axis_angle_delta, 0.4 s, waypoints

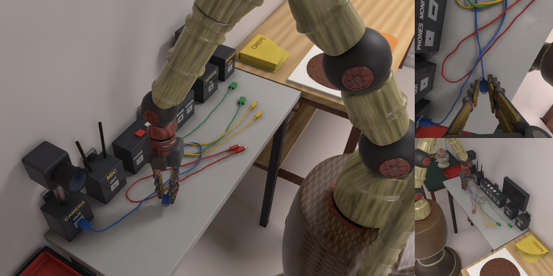R 489 189 50, -4 8 -100, -92 -38 1, 20. Base. Camera 49 683 910, 38 -60 -71, -85 -53 0

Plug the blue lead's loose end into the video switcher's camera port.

position: 1.6 -5.0 2.7; rotation: -0.01 0.00 -1.00 27.8; gripper: 0.0
